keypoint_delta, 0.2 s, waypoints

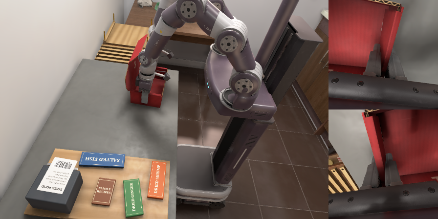R 18 718 991, 0 100 2, -13 2 -99, 13. L -8 717 772, 0 100 -6, -13 -6 -99, 14. Base. Camera 1636, 8 71 70, 99 -11 0

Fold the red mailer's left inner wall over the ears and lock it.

R499506499501500497503500509 L500504507498497490497501479 B500500500
